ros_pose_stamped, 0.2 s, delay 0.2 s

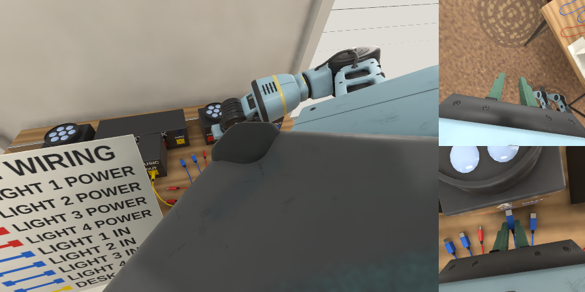R 385 -494 46, 27 -22 -94, -64 -77 0, 14. L 288 570 332, 35 0 -94, -1 -100 0, 30. Base. Head -58 48. Camera 140 -67 565, 36 -57 -74, -85 -53 0
right_pose: {position: {x: 0.3850, y: -0.4943, z: 0.0464}, orientation: {x: 0.926, y: -0.334, z: 0.166, w: 0.060}}
right_gripper: {position: 0.0139}
left_pose: {position: {x: 0.2881, y: 0.5700, z: 0.3324}, orientation: {x: -0.984, y: 0.004, z: -0.175, w: 0.002}}
left_gripper: {position: 0.0303}
base: {forward: 0.0000, left: 0.0000, turn_left: 0.000}
head: {pan: -1.011, tilt: 0.838}

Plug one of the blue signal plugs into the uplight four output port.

right_pose: {position: {x: 0.3904, y: -0.4982, z: 0.0467}, orientation: {x: 0.926, y: -0.334, z: 0.166, w: 0.060}}
right_gripper: {position: 0.0000}
left_pose: {position: {x: 0.2880, y: 0.5701, z: 0.3324}, orientation: {x: -0.984, y: 0.003, z: -0.175, w: 0.002}}
base: {forward: -0.0001, left: 0.0000, turn_left: 0.000}
